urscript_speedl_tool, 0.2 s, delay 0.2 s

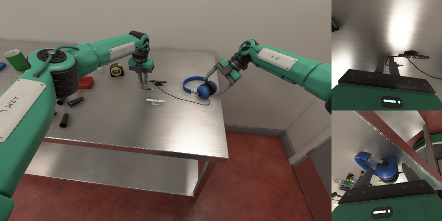R 224 502 608, -58 81 -7, 56 34 -75, 88. L -115 522 668, 0 100 0, 97 0 -22, 15. Camera 1399, 0 75 67, 100 0 0

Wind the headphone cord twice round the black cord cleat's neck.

speedl(in_tool([-0.062, 0.015, -0.145, 0.00, 0.00, 0.00]), a=5) # right
rq_move(51) # right
speedl(in_tool([-0.060, 0.003, -0.148, 0.02, -0.02, 0.00]), a=5) # left
rq_move(164) # left
